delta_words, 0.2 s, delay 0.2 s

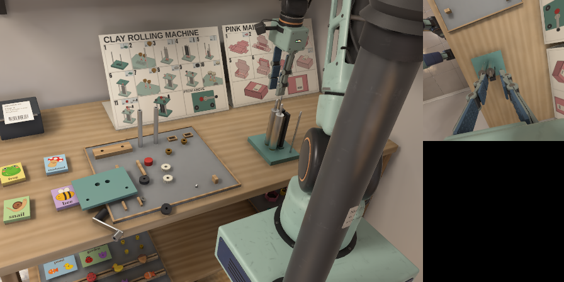R 236 477 992, 0 100 1, -41 -1 91, 30. Base. Camera 698, 5 57 82, 100 -9 0

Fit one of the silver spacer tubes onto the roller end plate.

R left 96 up 6 near 10 cw 3 B500500500
